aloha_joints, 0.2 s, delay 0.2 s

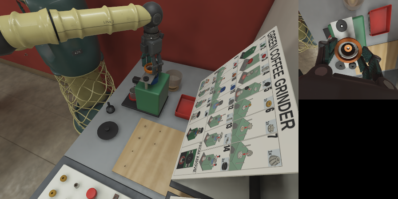R joints 112 4 83 93 -68 -84 -7, 615 255 1036, -1 0 -100, 100 5 0, 70. Torso joints 561. Camera 1130 -86 1491, -56 35 -75, 55 84 -2
[1.960, 0.071, 1.453, 1.625, -1.180, -1.466, -0.114, 0.63, 0.561]

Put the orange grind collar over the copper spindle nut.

[1.957, 0.071, 1.446, 1.630, -1.185, -1.458, -0.111, 0.55, 0.561]
